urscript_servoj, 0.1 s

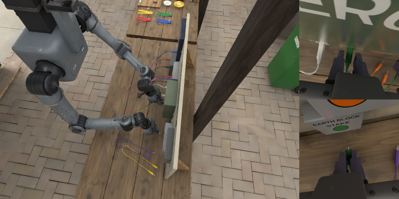R joints 7 11 -10 93 -15 -68 28, 564 -230 73, 50 -1 -87, -1 -100 0, 11. L joints 38 1 -47 80 -49 -82 95, 567 -47 170, 51 0 -86, -1 -100 0, 22. Torso joints 545. Base. Camera 580 -614 1242, -7 47 -88, 99 15 0
servoj([0.1144, 0.1927, -0.1704, 1.6290, -0.2656, -1.1850, 0.4866]) # right
rq_move(224) # right
servoj([0.6622, 0.0174, -0.8204, 1.4001, -0.8622, -1.4264, 1.6642]) # left
rq_move(196) # left
set_torso([0.545])
set_base([0.000, 0.000, 0.0000])

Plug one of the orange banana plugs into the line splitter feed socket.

servoj([0.1664, 0.1840, -0.1952, 1.5669, -0.2485, -1.1738, 0.4840]) # right
rq_move(254) # right
servoj([0.5612, -0.0187, -0.7111, 1.5299, -0.9421, -1.5601, 1.6455]) # left
rq_move(183) # left
set_base([0.000, 0.000, 0.0001])
